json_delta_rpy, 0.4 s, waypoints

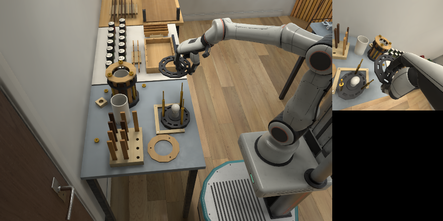R 406 -400 1098, 0 0 -100, 81 -58 0, 27, tips 22 44 176, 33 92 178, 9 92 178, -14 61 80, -31 59 72. Base. Camera 618 544 1950, -8 -63 -77, -99 12 0

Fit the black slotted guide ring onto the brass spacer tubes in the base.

{"arm": {"position": {"x": 6.1, "y": 117.2, "z": -13.1}, "rotation": {"roll": 0.4, "pitch": 0.1, "yaw": 0.2}, "grip": 0.09, "thumb": {"thumb_x": 4.0, "thumb_y": 35.2, "thumb_z": -13.1}, "index": {"index_x": -2.0, "index_y": -18.7, "index_z": -5.9}, "middle": {"middle_x": -1.1, "middle_y": -17.7, "middle_z": -7.0}, "ring": {"ring_x": -0.2, "ring_y": 0.4, "ring_z": -0.3}, "little": {"little_x": 0.6, "little_y": 0.0, "little_z": 0.0}}}
